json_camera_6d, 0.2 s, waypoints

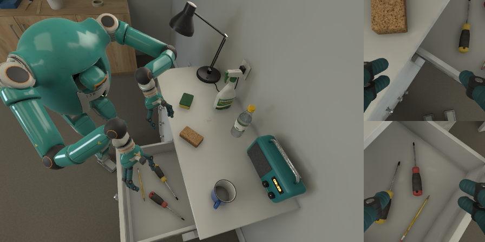R -149 220 692, 29 83 48, -57 55 -61, 84, tips 0 -52 146, 12 50 147, -12 49 146. L -95 -3 857, 26 77 57, -70 56 -44, 85, tips 0 52 145, 12 -51 147, -12 -51 146. Camera 1625, 9 -59 -81
{"right": {"position": [-0.149, 0.220, 0.692], "rotation": [0.768, 0.098, -0.633, -0.572, 0.551, -0.608], "gripper": 0.084, "thumb": [0.000, -0.052, 0.146], "index": [0.012, 0.050, 0.147], "middle": [-0.012, 0.049, 0.146]}, "left": {"position": [-0.095, -0.003, 0.857], "rotation": [0.660, 0.291, -0.693, -0.704, 0.561, -0.435], "gripper": 0.085, "thumb": [0.000, 0.052, 0.145], "index": [0.012, -0.051, 0.147], "middle": [-0.012, -0.051, 0.146]}}

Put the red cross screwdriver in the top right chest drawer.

{"right": {"position": [-0.171, 0.200, 0.686], "rotation": [0.769, 0.103, -0.631, -0.573, 0.548, -0.609], "gripper": 0.085, "thumb": [0.000, -0.052, 0.145], "index": [0.012, 0.049, 0.147], "middle": [-0.012, 0.049, 0.146]}, "left": {"position": [-0.095, -0.004, 0.857], "rotation": [0.660, 0.291, -0.693, -0.704, 0.562, -0.435], "gripper": 0.085, "thumb": [0.000, 0.052, 0.145], "index": [0.012, -0.051, 0.146], "middle": [-0.012, -0.051, 0.146]}}
